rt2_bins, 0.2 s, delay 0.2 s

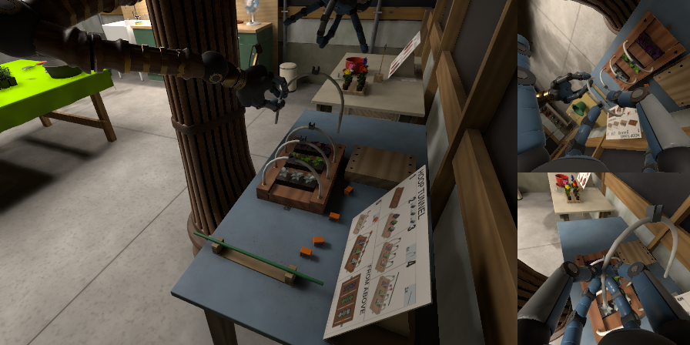R 406 -58 1149, 9 84 -53, 78 -39 -49, 14, tips 0 -17 177, 18 1 178, 0 17 178, -18 0 178. L 430 130 1301, -8 -54 -84, -29 82 -50, 25, tips 0 22 179, 146 0 158, 0 -22 179, -146 0 157. Base. Camera 1027 -750 1510, -59 55 -58, 70 71 -4

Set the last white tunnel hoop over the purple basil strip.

0 128 128 128 128 128 128 254 128 128 128 128 128 128 128 128 128 128 128 128 144 113 127 128 127 131 220 128 128 128 128 128 128 128 128 128 128 128 128 128 128 128
